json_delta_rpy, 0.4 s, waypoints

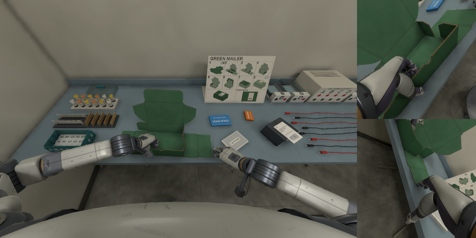R 339 -222 14, 18 -8 -98, 72 69 8, 96, tips 15 -12 123, 18 99 126, 4 106 125, -13 107 122, -27 102 104. L 401 136 18, -9 -6 -99, -91 42 5, 43, tips 15 -16 125, 21 -73 125, 4 -76 123, -12 -77 121, -27 -77 109. Base. Head 0 52. Camera 123 -2 636, 62 0 -79, 0 -100 0

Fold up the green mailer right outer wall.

{"right": {"position": {"x": 5.4, "y": 20.3, "z": 13.7}, "rotation": {"roll": 9.0, "pitch": -4.0, "yaw": 2.9}, "grip": 0.99, "thumb": {"thumb_x": 0.1, "thumb_y": 0.0, "thumb_z": 0.0}, "index": {"index_x": 5.9, "index_y": 13.4, "index_z": -4.9}, "middle": {"middle_x": -0.2, "middle_y": -0.2, "middle_z": 0.2}, "ring": {"ring_x": 0.1, "ring_y": -0.7, "ring_z": 0.0}, "little": {"little_x": -0.7, "little_y": 2.0, "little_z": -1.0}}, "left": {"position": {"x": -3.0, "y": 2.3, "z": -12.6}, "rotation": {"roll": 0.3, "pitch": 2.1, "yaw": 0.1}, "grip": 0.50, "thumb": {"thumb_x": -0.7, "thumb_y": -1.0, "thumb_z": -0.1}, "index": {"index_x": 0.2, "index_y": -9.0, "index_z": 1.0}, "middle": {"middle_x": 0.2, "middle_y": -2.2, "middle_z": 2.0}, "ring": {"ring_x": 0.1, "ring_y": 1.5, "ring_z": 0.2}, "little": {"little_x": 0.1, "little_y": 0.2, "little_z": 0.0}}, "base": {"forward": 0.0, "left": 0.1, "turn_left": 0.0}, "head": {"pan": -0.1, "tilt": 0.0}}
